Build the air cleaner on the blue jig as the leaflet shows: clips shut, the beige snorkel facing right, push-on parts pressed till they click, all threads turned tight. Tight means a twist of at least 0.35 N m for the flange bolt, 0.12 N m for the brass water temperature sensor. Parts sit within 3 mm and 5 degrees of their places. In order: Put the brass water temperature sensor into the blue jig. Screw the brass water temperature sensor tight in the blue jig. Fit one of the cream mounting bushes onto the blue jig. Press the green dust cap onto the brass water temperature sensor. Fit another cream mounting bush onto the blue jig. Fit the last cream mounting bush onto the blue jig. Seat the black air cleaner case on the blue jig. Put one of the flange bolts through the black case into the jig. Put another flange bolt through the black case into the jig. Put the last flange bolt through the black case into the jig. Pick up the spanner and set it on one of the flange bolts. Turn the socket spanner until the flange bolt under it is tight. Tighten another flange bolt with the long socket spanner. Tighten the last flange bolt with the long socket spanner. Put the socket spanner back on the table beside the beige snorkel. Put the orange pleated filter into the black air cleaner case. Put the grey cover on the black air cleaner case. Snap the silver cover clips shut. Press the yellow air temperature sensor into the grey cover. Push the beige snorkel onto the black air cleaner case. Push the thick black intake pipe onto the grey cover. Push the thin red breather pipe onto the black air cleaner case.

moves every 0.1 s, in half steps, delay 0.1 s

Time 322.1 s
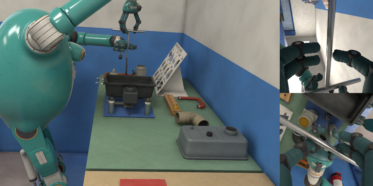C518 R491544639501600500428500431040t500471646i512528646m488529647e472491567 L487568638531499405595500532018t500518629i512483630m488483630e397569714

Rt500499500m500499500
Rm500501500
Rm500501500
R500500500500504500500
R500500500500516500500
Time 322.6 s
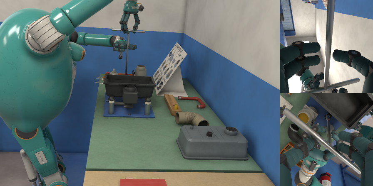C518 R491544639501600500432500426040t500471646i512528646m488528646e472492567 L487568638531499405595500532018t500518629i512483630m488483630e397569714

R499500499500528500500
R499500499500534500500
R499500499500534500500
R499500499500534500500
R499500499500530500500
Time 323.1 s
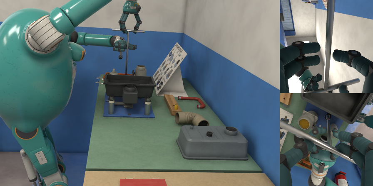C518 R491544638500600499415500447041t500470646i512528646m488529647e472492567 L487568638531499405595500531018t500518629i512483630m488483630e397569714

R499500499500518500500m500498500
Rt500502500
Rt500505499i500497500m500496499
Rt500510498i500494499m500492498
Rt500514496i500491498m500488497
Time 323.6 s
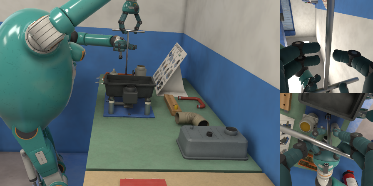C518 R490544638501600499411500455042t500470646i512527646m488531647e471491567 L487568638531499405595500532018t500518629i512483630m488483630e397569714

Rm500489497
Rt500507498i500499500m500491498 L500500500500504500500
Rt500505499i500503501m500492499 L501506499501516501500
Rt500503500i500505501m500493499 L506510497501528501500
Rt500503500m500494499 L506506497501534501500
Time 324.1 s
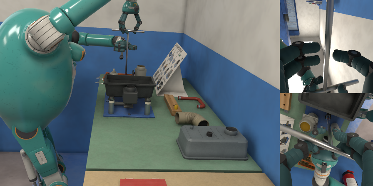C518 R490544638501600499411500455038t500472645i512522645m488532647e471491567 L487569638524499403597500524018t500518629i512483630m488483630e400569713

Rt500502500i500503501 L503502500501532501500
Rm500495499 L500500500500518500500
R499498501i500502500 L500500500500506500500
Rt500502499
Ri500501500
